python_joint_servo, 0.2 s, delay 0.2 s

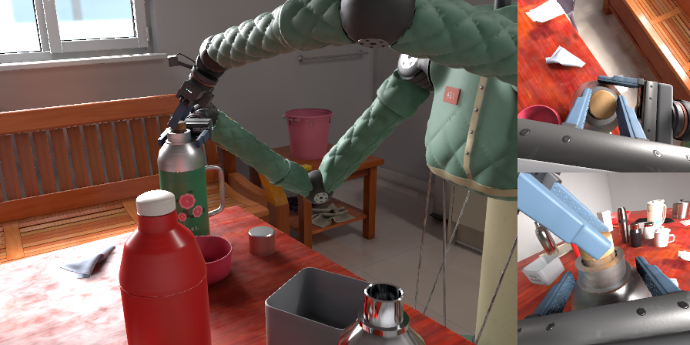R joints 25 28 2 108 -94 66 -39, 822 -289 273, 55 82 -15, 83 -55 1, 92. L joints 108 6 -103 89 -103 55 57, 826 -290 327, 48 -34 -81, -57 -82 0, 38. Torso joints 618. Base. Camera 1090 975 573, -34 -89 -29, -93 37 -4
right.servo_j([0.428, 0.486, 0.035, 1.883, -1.637, 1.148, -0.674])
right.gripper.move(0.092)
left.servo_j([1.878, 0.106, -1.800, 1.559, -1.795, 0.968, 0.993])
left.gripper.move(0.038)
torso.move(0.618)
base.move(0.000, 0.000, 0.000)

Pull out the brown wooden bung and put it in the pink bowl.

right.servo_j([0.423, 0.493, 0.028, 1.880, -1.645, 1.157, -0.668])
right.gripper.move(0.090)
left.servo_j([1.890, 0.111, -1.794, 1.569, -1.796, 0.974, 0.996])
left.gripper.move(0.000)
